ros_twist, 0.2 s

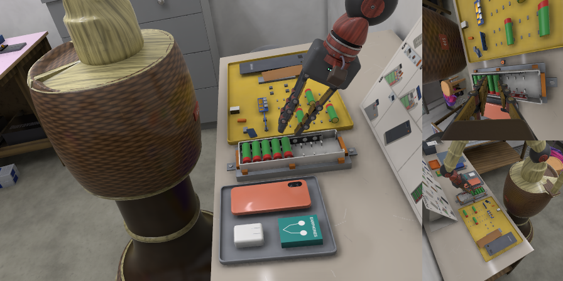R 444 -150 848, -52 2 -86, 85 -6 -52, 26. Camera 435 -822 1314, -20 79 -58, 98 11 -19

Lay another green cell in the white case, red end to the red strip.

twist: {linear: {x: 0.014, y: 0.086, z: 0.012}, angular: {x: -0.10, y: -0.31, z: -1.61}}
gripper: {position: 0.027}
